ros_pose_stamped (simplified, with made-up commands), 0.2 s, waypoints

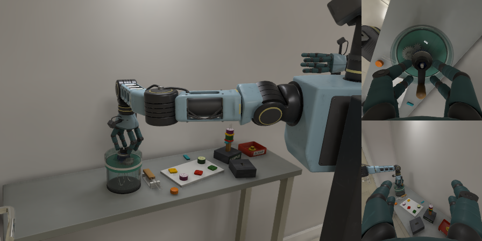R 420 -48 477, 40 91 -7, 92 -40 2, 112, tips 19 -66 131, 19 66 131, -19 66 131, -19 -66 131. L 398 609 151, 0 0 -100, 63 77 0, 38, tips 19 28 131, 19 -26 131, -19 -26 131, -19 25 131. Base. Camera -729 581 648, 94 -14 -33, -13 -99 5
right_pose: {position: {x: 0.4197, y: -0.0480, z: 0.4769}, orientation: {x: -0.608, y: -0.408, z: -0.574, w: 0.366}}
right_gripper: {position: 0.1117}
right_thumb: {thumb_x: 0.0186, thumb_y: -0.0658, thumb_z: 0.1312}
right_index: {index_x: 0.0186, index_y: 0.0657, index_z: 0.1312}
right_middle: {middle_x: -0.0186, middle_y: 0.0657, middle_z: 0.1312}
right_ring: {ring_x: -0.0186, ring_y: -0.0657, ring_z: 0.1312}
left_pose: {position: {x: 0.3983, y: 0.6088, z: 0.1513}, orientation: {x: 0.337, y: 0.942, z: 0.001, w: 0.002}}
left_gripper: {position: 0.0378}
left_thumb: {thumb_x: 0.0189, thumb_y: 0.0277, thumb_z: 0.1312}
left_index: {index_x: 0.0186, index_y: -0.0263, index_z: 0.1310}
left_middle: {middle_x: -0.0186, middle_y: -0.0256, middle_z: 0.1313}
left_ring: {ring_x: -0.0186, ring_y: 0.0252, ring_z: 0.1314}
base: {forward: 0.0000, left: 0.0000, turn_left: 0.000}

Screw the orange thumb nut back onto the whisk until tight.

right_pose: {position: {x: 0.4197, y: -0.0483, z: 0.4769}, orientation: {x: -0.608, y: -0.408, z: -0.574, w: 0.366}}
left_pose: {position: {x: 0.3979, y: 0.6088, z: 0.1548}, orientation: {x: 0.337, y: 0.942, z: 0.001, w: 0.002}}
left_gripper: {position: 0.0365}
left_thumb: {thumb_x: 0.0189, thumb_y: 0.0262, thumb_z: 0.1306}
left_index: {index_x: 0.0186, index_y: -0.0266, index_z: 0.1310}
left_middle: {middle_x: -0.0186, middle_y: -0.0269, middle_z: 0.1313}
left_ring: {ring_x: -0.0186, ring_y: 0.0265, ring_z: 0.1312}
